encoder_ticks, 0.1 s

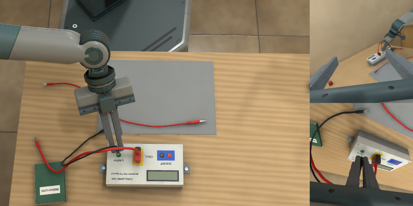R joints 82 74 -94 124 -138 73 -97, 604 -471 874, 57 -25 -78, 39 92 -1, 8. L joints 31 23 -4 129 -97 69 -25, 559 78 1101, 37 -92 -7, -92 -36 -16, 128. Torso joints 642. Camera 912 -635 1997, -28 25 -93, 63 77 2
2976,2890,979,3460,478,2883,940,8,2401,2313,2008,3513,947,2839,1769,128,642

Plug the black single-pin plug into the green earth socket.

2962,2888,974,3455,462,2873,950,0,2401,2313,2007,3513,947,2839,1769,128,642
